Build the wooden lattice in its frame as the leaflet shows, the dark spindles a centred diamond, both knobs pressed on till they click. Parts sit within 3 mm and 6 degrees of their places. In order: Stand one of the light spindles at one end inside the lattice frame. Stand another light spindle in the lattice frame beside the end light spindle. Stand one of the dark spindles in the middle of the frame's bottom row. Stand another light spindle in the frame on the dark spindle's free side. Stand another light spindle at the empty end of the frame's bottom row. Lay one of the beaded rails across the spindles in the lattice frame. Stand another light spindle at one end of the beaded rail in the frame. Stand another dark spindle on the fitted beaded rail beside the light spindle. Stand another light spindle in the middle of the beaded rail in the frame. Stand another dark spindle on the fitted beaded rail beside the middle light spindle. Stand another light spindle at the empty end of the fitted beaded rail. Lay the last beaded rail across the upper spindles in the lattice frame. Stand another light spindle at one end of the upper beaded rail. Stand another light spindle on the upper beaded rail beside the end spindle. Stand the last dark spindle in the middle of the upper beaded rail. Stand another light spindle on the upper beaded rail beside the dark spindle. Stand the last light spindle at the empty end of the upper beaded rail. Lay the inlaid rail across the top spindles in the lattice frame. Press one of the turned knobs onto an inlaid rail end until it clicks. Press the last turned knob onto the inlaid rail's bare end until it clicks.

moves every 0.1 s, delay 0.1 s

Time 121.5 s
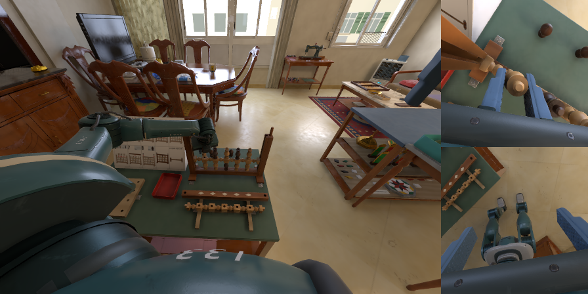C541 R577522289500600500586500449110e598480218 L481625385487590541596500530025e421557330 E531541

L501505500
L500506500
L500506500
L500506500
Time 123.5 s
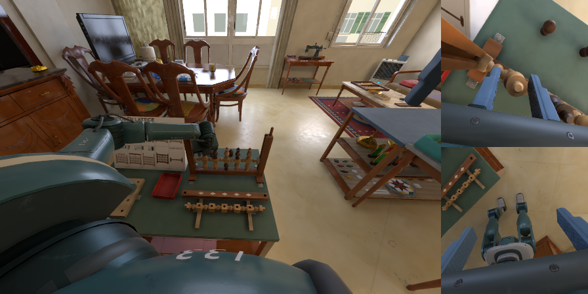C541 R577522289500600500586500449110e598480218 L481629385487591540595500530038e422559330 E531541

L501499496499497499500
L502497492497493498500
L503494486495489497500
L505491482494485497500
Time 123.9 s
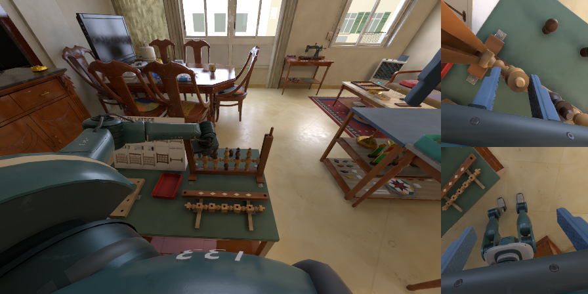C541 R577522289500600500586500449110e598480218 L481628383486592538594500535038e423559330 E531541

L506489480494483496500
L507489479493483496500
L506490479493483496500
L508492478493483496508
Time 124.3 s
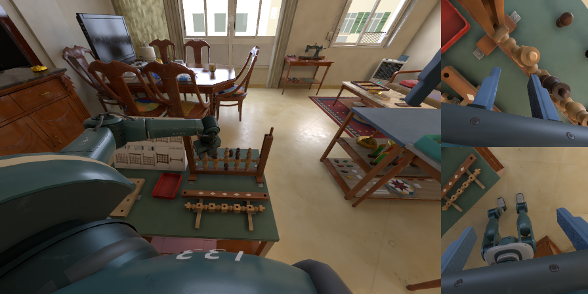C541 R577522289500600500586500449110e598480218 L483625376485595527585498553038e424558331 E531541

L510497474494483495500
L512503471495483494500
L514510469496483493500
L516514467496483493500
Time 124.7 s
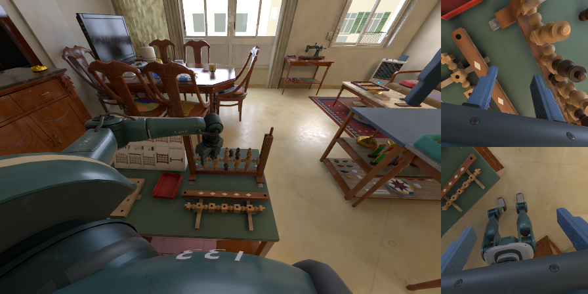C541 R577522289500600500586500449110e598480218 L488623364487598513566499575046e424559331 E531541

L517515465496483492500
L516515465496483492500
L516515466496483493500
L517515466496482493500
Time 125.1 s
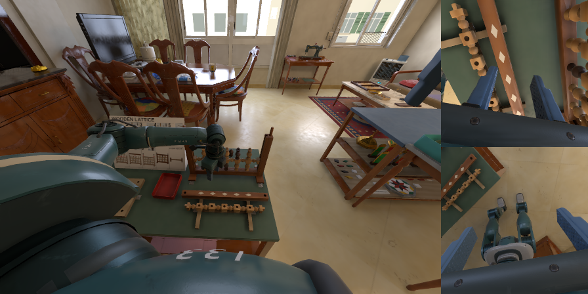C541 R577522289499600500586500449110e598480218 L495629349496600505545497589046e424564329 E531541

L517516467497482492500
L516520469497483492500
L513531474497484493500
L510539481498486493500
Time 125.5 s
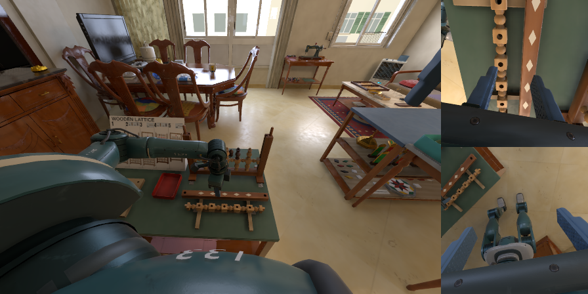C541 R577522289500600500586500449110e598480218 L502636335506600500520499598046e424569327 E531541

L505535490499490495500
L501524496499495497500
L500512499500498499500
hold
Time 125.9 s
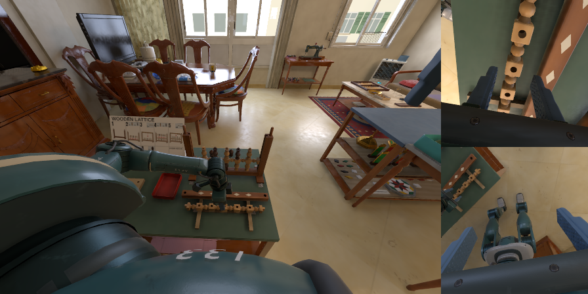C541 R577522289500600500586500449110e598480218 L505650330513599499505500600046e424576324 E531541

hold
L500501500
L501506500
L503512500
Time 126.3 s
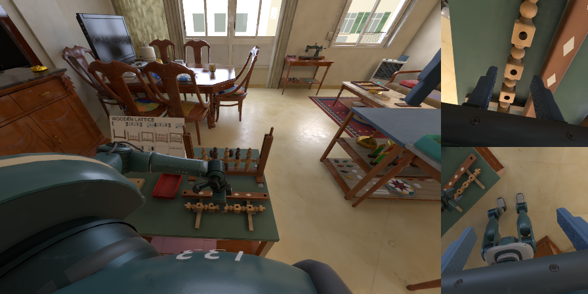C541 R577522289500600500586500449110e598480218 L505651330514599499504500600046e424577324 E531541

L504520500500499500500
L505524500
L503521500
L502516500
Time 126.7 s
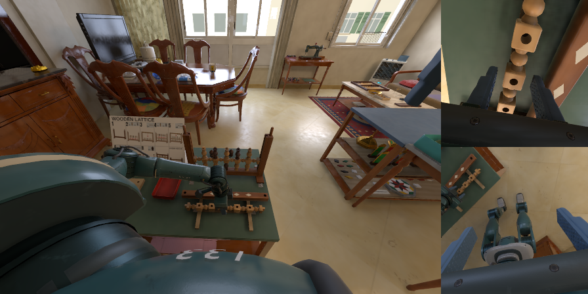C541 R577522289500600500586500449110e598480218 L507660330514599499504500600046e427580323 E531541

L501509500
hold
hold
L500500500500500500464
hold
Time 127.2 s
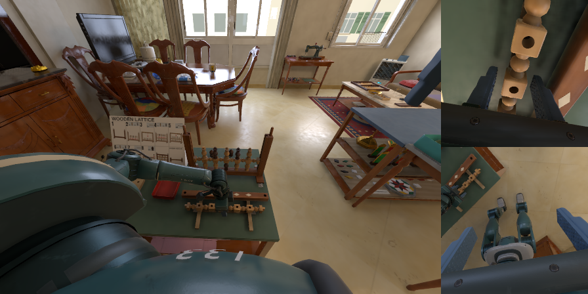C541 R577522289500600500586500449110e598480218 L507663330514599500504500600046e429582322 E531541

hold
hold
hold
hold
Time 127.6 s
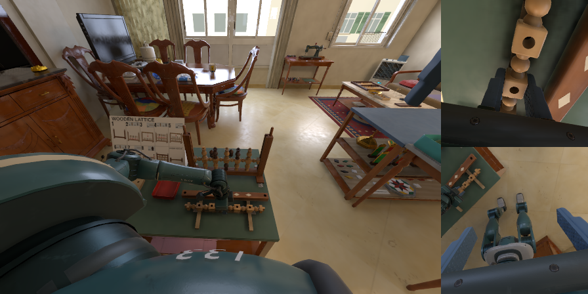C541 R577522289500600500586500449110e598480218 L507663330514599500504500600026e429582322 E531541

L500498500
L500491500
L500481500
L501468501
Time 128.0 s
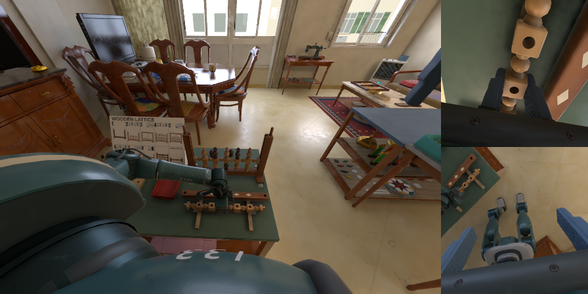C541 R577522289500600500586500449110e598480218 L507661330514599500504500600025e428582322 E531541

L501457503e493480509
L501450507
L500449510
L501450514
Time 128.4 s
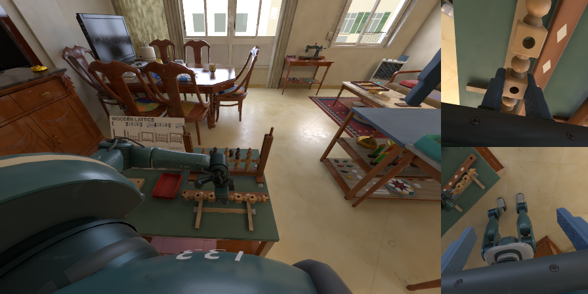C541 R577522289500600500586500449110e598480218 L507642332514599500504500600025e425574325 E531541

L501452519
L502454523
L502456526
L502457528
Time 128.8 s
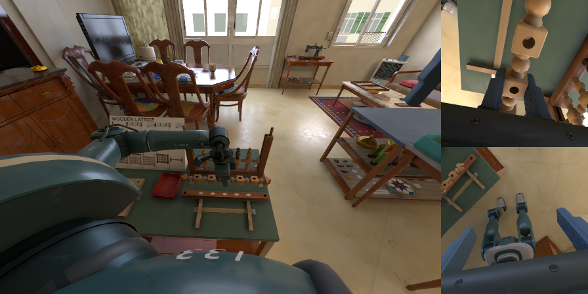C541 R577522289500600500586500449110e598480218 L507624339514599500504500600025e425566329 E531541

L502457530
L502457531500501500500
L502458531
L502461533
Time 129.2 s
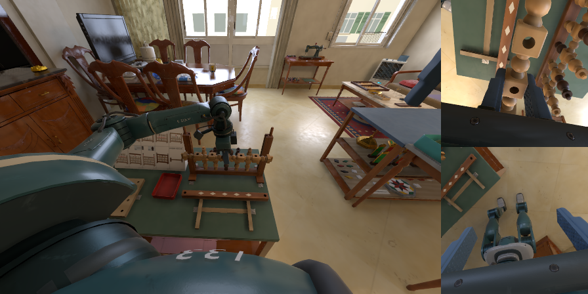C541 R577522289500600500586500449110e598480218 L508603353514599499505500600025e428560332 E531541

L503465537
L503475540
L503485543
L502496542
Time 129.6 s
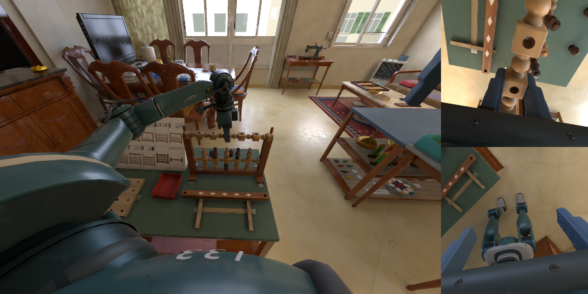C541 R577522289500600500586500449110e598480218 L509590369513599499505501600025e435554336 E531541

L501504537
L501512523
L501515510
L500512502
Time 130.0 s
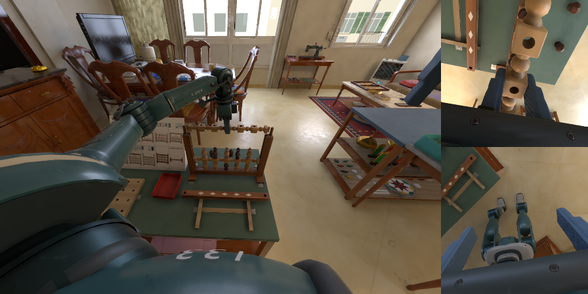C541 R577522289500600500586500449110e598480218 L510592382513599499505500600025e443552337 E531541

hold
hold
hold
L500501500
L500503500
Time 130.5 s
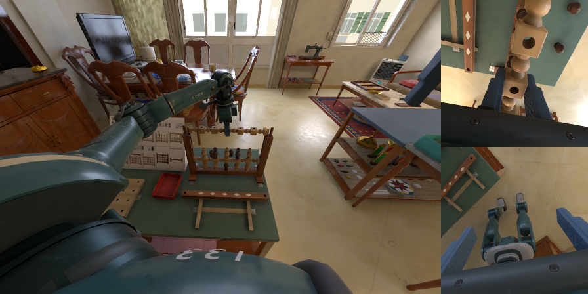C541 R577522289500600500586500449110e598480218 L510594382513599500505500600025e443553337 E531541

L500505500500499499500
L500506500
L500506500
L500505500
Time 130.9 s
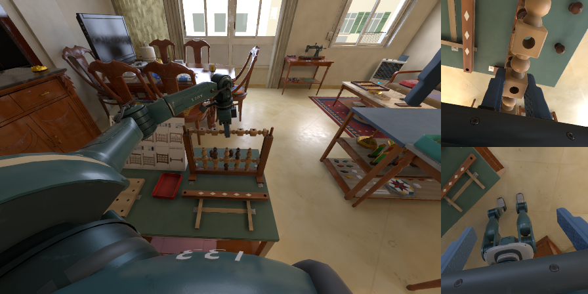C541 R577522289500600500586500449110e598480218 L510597382514599500504500600025e442554337 E531541

L500505500
L500505500
L500504500
hold
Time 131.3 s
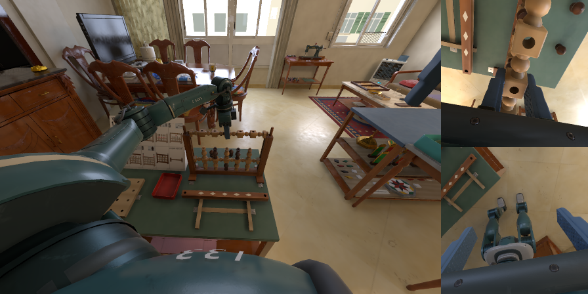C541 R577522289500600500586500449110e598480218 L510599382514599500504500600025e442555337 E531541

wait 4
L500499500
hold
hold
hold
L501506500
L501515500
L500526500
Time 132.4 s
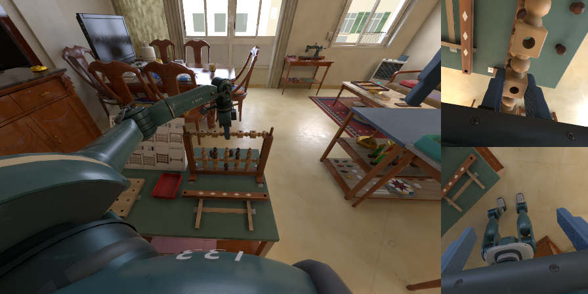C541 R577522289500600500586500449110e598480218 L510600382514599500504500600025e442556337 E531541

L499531500
L500527500
L500519500500500500500
L500510500
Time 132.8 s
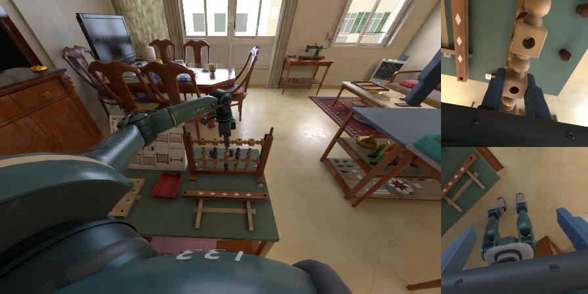C541 R577522289500600500586500449110e598480218 L510610382514599500504500600025e442560336 E531541

hold
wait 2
L500500500
L500502500500500501500
L500505500
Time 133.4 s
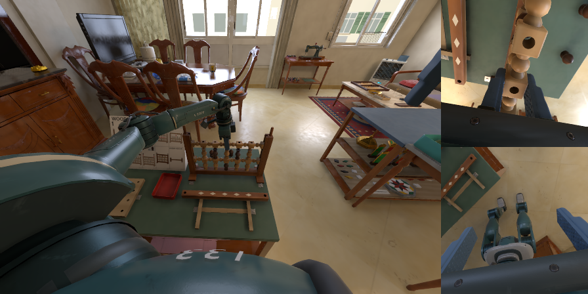C541 R577522289500600500586500449110e598480218 L510614382514599500504500600025e443561336 E531541

L500506500
L499506500
L499505500
L500505500
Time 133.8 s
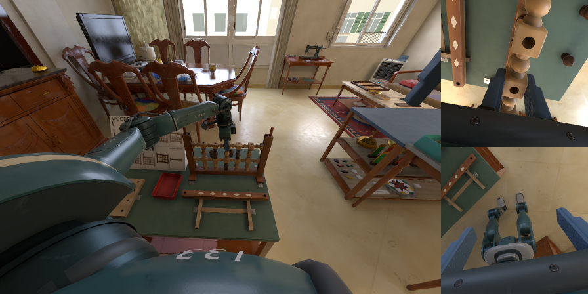C541 R577522289500600500586500449110e598480218 L510617382513599499504500600025e443562335 E531541

L500505500
L500505500
hold
hold
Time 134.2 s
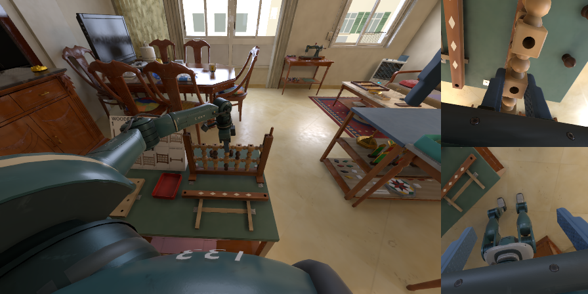C541 R577522289500600500586500449110e598480218 L510619382513599500504500600025e443563335 E531541

hold
L500500500
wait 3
L500500500500500500517
hold
hold
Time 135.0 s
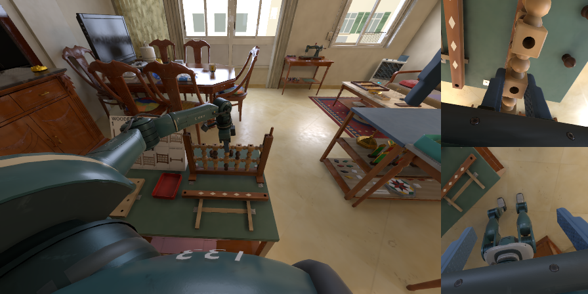C541 R577522289500600500586500449110e598480218 L510619382513599500504500600026e443563335 E531541

hold
L500498500
L500491500
L500481500
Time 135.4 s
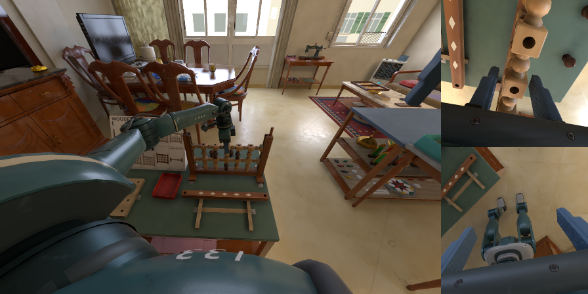C541 R577522289500600500586500449110e598480218 L510619382513599499504500600042e443563335 E531541

L498467497500500501500
L494461490
L484472475500500503500
L473489463500501505500
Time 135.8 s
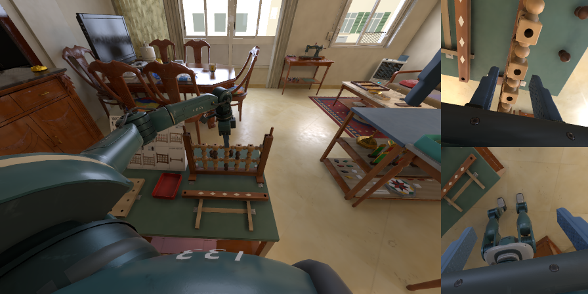C541 R577522289499600500586500449110e598480218 L509606380513599500504500600042e441558336 E531541

L465498460500501505500
L460500463499501505496
L454499473499501506500
L449497484499501506500
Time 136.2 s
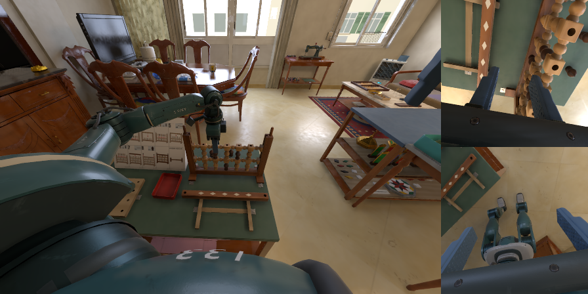C541 R577522289499600500586500449110e598480218 L495603365506600500505499600039e424556331 E531541

L446497494500501506500
L445498500500501506500
L445501500499501506500
L445503499499501505500
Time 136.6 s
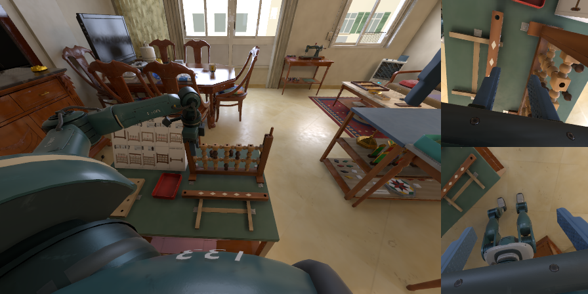C541 R577522289499600500586500449110e598480218 L473602361497600501506499600038e408552323 E531541

L446506497500501505500
L446509495500501506500
L447512493500501506500
L448514491501501505500
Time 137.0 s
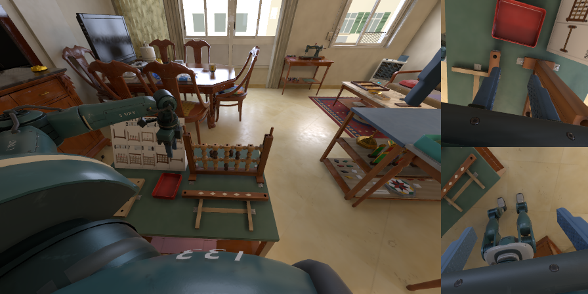C541 R577522289499600500586500449110e598480218 L452604360491600501508500600038e396546312 E531541

L449515489501501505500
L449517488500501505500
L450518489500500505500
L451518488500500505500
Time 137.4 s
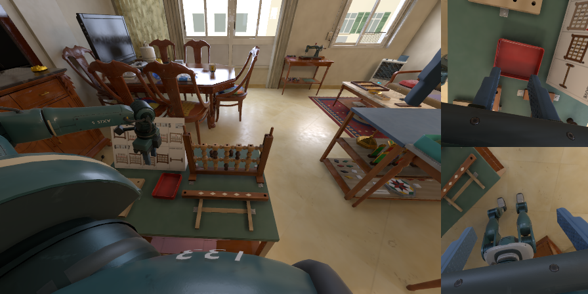C541 R577522289499600500586500449110e598480218 L427611356482598502509500600038e387538300 E531541

L451518488501501505500
L450518488501501505500e492488480
L450519488500501505500e495490485
L451519488500501505500e496491487
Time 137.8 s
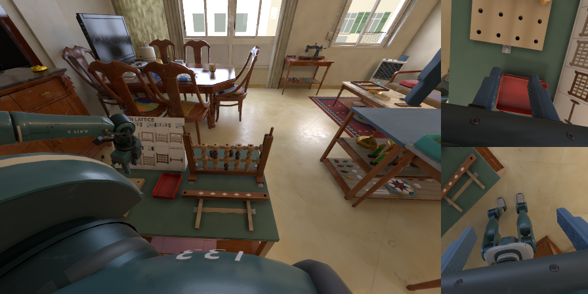C541 R577522289499600500586500449110e598480218 L406619351475597503510500599038e383532292 E531541

L450519487501501506500e498491491
L451518488501501505500
L453522488500501505500
L458528490501500506500
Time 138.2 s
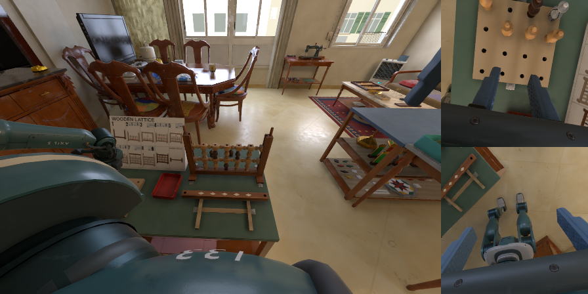C541 R577522289500600500586500449110e598480218 L384628345468595504512500599038e382528287 E531541

L468537492501501506500
L478540495501501505500
L489534498501501504500
L496523499
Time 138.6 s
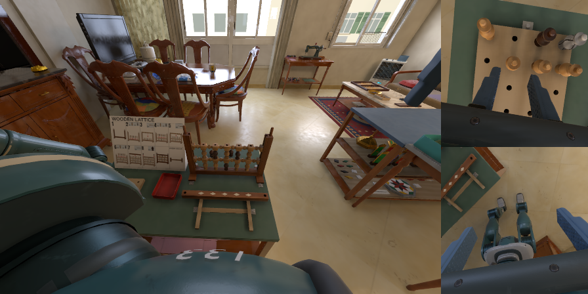C541 R577522289500600500586500449110e598480218 L370642342460592505513500599038e384532293 E531541

L500511500500500501500
hold
L501500500
hold
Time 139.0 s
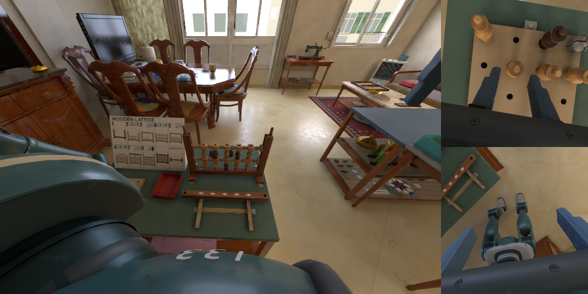C541 R577522289499600500586500449110e598480218 L369649341458591505513500599038e385536296 E531541

L500501500
L498505500
L495511500
L492517501
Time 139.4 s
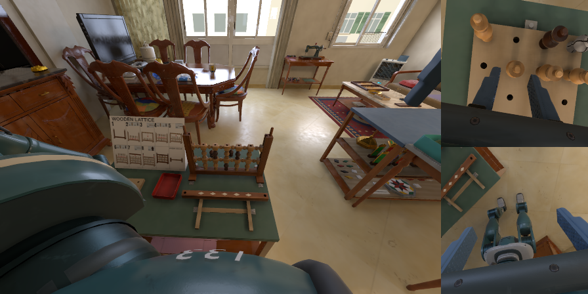C541 R577522289500600500586500449110e598480218 L369650341458591505513500599038e385537297 E531541

L491520501
L493517501
L495512501
L497506500
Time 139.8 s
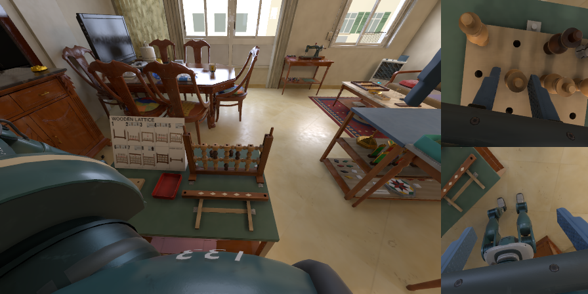C541 R577522289500600500586500449110e598480218 L365658342458591505513500599038e387542300 E531541

hold
hold
L500499500501500501477
hold
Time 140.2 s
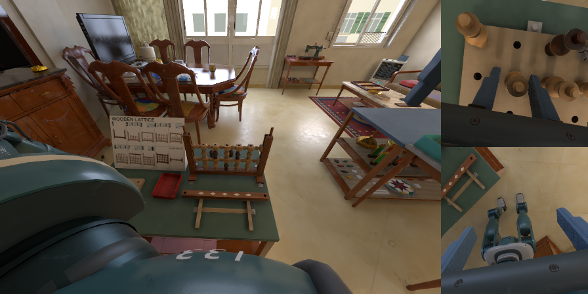C541 R577522289500600500586500449110e598480218 L365659342458591505513500599038e388543301 E531541

L500500500500500500500
hold
L500498500
L500490500
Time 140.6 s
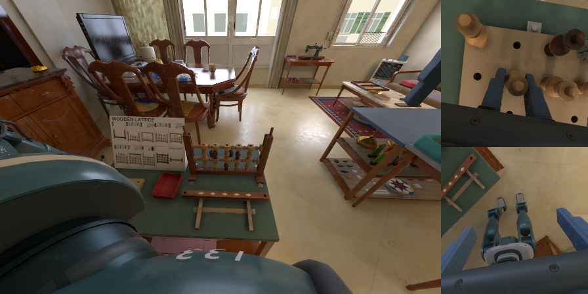C541 R577522289500600500586500449110e598480218 L365658342458591506513500599025e388543301 E531541

L501478500500501500500
L503462501500505500500
L508452503500510500500e488469470
L518450505500515500500
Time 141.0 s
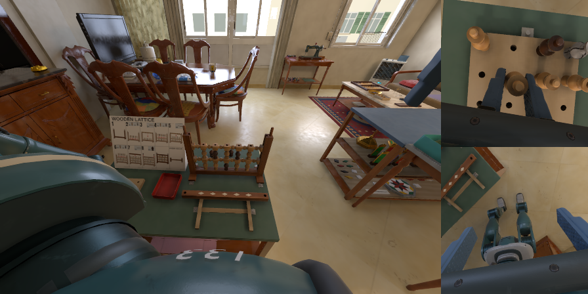C541 R577522289500600500586500449110e598480218 L365646342458590508518500598025e385536296 E531541

L529456507499517500500
L540465510499517500500
L548475513499516500500
L553481514500515500500
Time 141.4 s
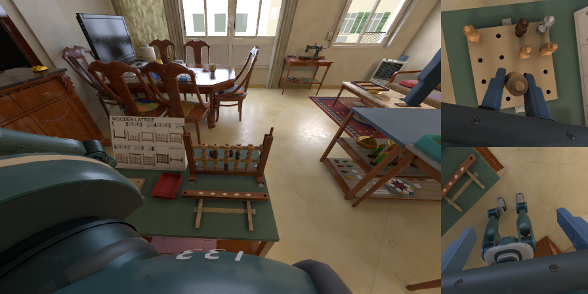C541 R577522289500600500586500449110e598480218 L379629346461591518541500591025e382526286 E531541

L554484514500515500500
L554485514500515500500
L554485514500515500500
L554484513500514500500
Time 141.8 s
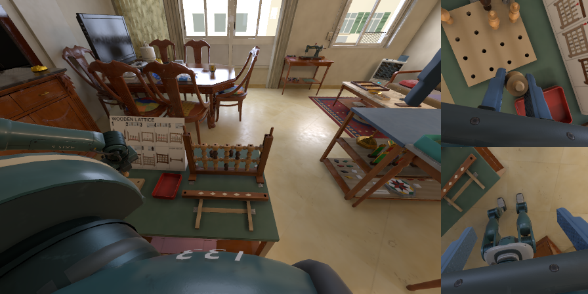C541 R577522289500600500586500449110e598480218 L399622351465590525558500581025e383527288 E531541

L554484513500514499500
L555485513500515499500
L554486513499515500500
L554486513500515500500
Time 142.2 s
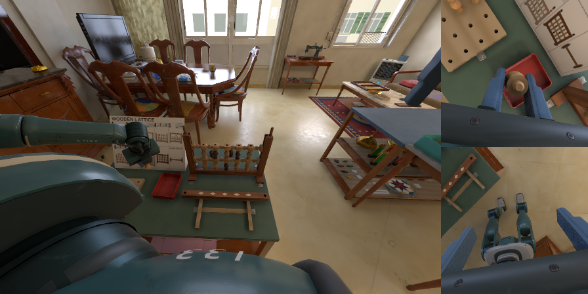C541 R577522289500600500586500449110e598480218 L426615357473591532576500565025e385533295 E531541

L555486512500514500500
L556487510500514500500
L556488510500515500500
L556489509500515500500e527522530
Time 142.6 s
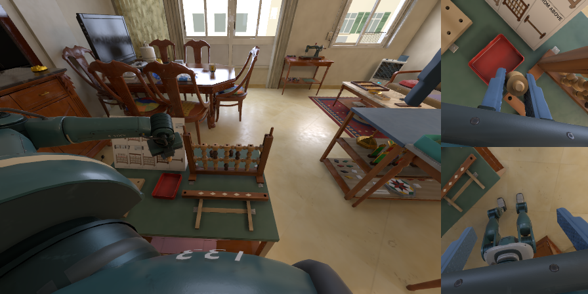C541 R577522289500600500586500449110e598480218 L449609362480591537588500547025e392544307 E531541

L556489508500515500500
L557490508500515500500
L557493506500515500500
L557493505500514499500
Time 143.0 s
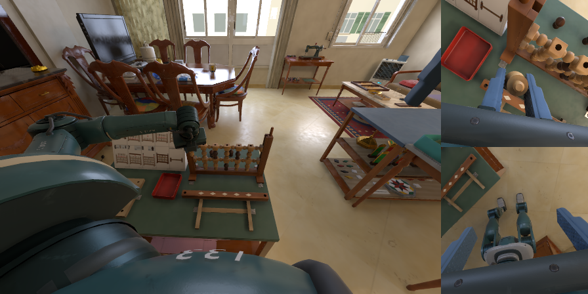C541 R577522289500600500586500449110e598480218 L474604365488591540597501526025e405553320 E531541

L558493504500514499500
L558494504500515500500
L558495503500515500500
L558494503500515499500
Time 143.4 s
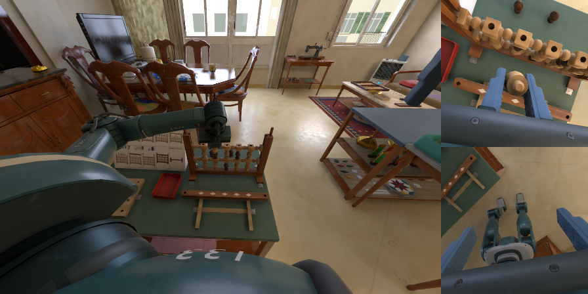C541 R577522289500600500586500449110e598480218 L495601367496591542600501508025e423559330 E531541

L558494504500515499500
L557496507500515499500
L555499512501516500500
L548505523501517500500
